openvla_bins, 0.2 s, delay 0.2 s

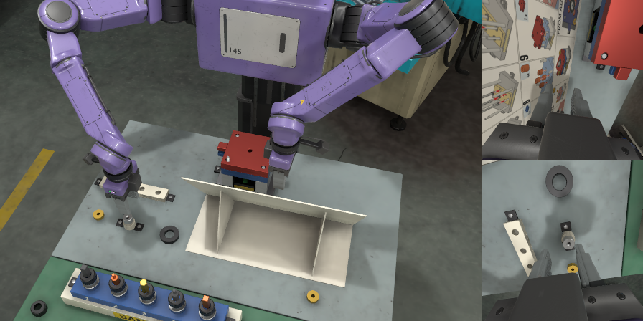R -293 108 1287, 0 64 77, -27 74 -62, 42. L 101 45 1243, 0 65 76, 31 -72 61, 32. Base. Camera 1975, 0 -64 -77

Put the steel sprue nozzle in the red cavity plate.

128 129 129 128 128 128 113 128 128 128 128 128 128 86 128 128 128
